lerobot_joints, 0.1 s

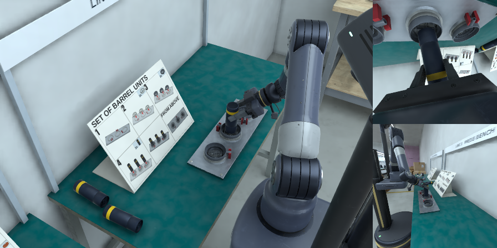R joints 68 52 93 63 65 -143, 381 -318 125, 72 39 -57, -49 87 -2, 44. Torso joints 544. Base. Camera -5 666 1069, 37 -62 -69, -86 -50 -1
{"j1.pos": 68.3, "j2.pos": 52.0, "j3.pos": 93.4, "j4.pos": 63.4, "j5.pos": 65.3, "j6.pos": -142.8, "grip.pos": 40, "t1.pos": 543.7, "forward.pos": 0.0, "left.pos": 0.0, "turn_left.pos": 0.0}

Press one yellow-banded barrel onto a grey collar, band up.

{"j1.pos": 68.3, "j2.pos": 53.0, "j3.pos": 93.1, "j4.pos": 63.8, "j5.pos": 64.9, "j6.pos": -143.6, "grip.pos": 29, "t1.pos": 543.7, "forward.pos": 0.0, "left.pos": 0.2, "turn_left.pos": 0.0}
